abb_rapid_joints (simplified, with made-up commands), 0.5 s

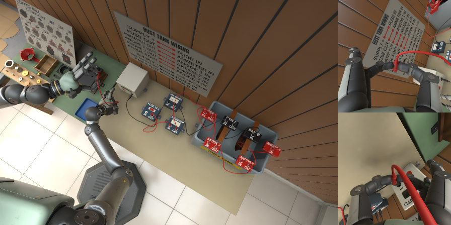R joints 21 3 -55 81 40 -69 -16, 595 -3 816, 57 -7 -82, 71 55 45, 5, tips 0 -14 128, 23 77 145, 0 9 130, -23 78 145. L joints 54 43 -61 123 -18 -29 100, 593 -40 1208, 65 -74 -18, -45 -18 -88, 5, tips 0 15 129, 23 -84 143, 0 -8 131, -23 -87 141. Torso joints 820. Base. Camera 313 -423 1969, 26 8 -96, 26 -96 -1
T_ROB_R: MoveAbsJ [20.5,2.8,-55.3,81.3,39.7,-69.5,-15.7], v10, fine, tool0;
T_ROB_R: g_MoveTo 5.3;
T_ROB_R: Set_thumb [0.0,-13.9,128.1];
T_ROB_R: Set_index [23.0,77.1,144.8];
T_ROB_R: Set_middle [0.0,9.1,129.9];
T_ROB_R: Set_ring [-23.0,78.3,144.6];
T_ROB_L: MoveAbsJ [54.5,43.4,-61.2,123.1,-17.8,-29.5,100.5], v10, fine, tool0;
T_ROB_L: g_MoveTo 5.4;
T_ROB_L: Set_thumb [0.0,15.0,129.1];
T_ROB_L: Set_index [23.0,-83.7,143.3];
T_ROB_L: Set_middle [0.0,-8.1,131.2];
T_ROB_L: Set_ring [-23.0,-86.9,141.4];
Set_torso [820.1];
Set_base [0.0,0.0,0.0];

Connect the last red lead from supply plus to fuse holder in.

T_ROB_R: MoveAbsJ [23.9,1.8,-52.0,75.8,25.1,-72.4,-25.4], v50, fine, tool0;
T_ROB_R: g_MoveTo 0.0;
T_ROB_R: Set_thumb [0.0,-2.5,121.2];
T_ROB_R: Set_index [23.0,77.1,144.7];
T_ROB_R: Set_middle [0.0,-8.9,118.6];
T_ROB_R: Set_ring [-23.0,78.4,144.5];
T_ROB_L: g_MoveTo 0.0;
T_ROB_L: Set_thumb [0.0,8.7,126.0];
T_ROB_L: Set_index [23.0,-88.3,140.5];
T_ROB_L: Set_middle [0.0,1.9,125.2];
T_ROB_L: Set_ring [-23.0,-86.8,141.4];
Set_base [-0.1,-0.1,0.0];
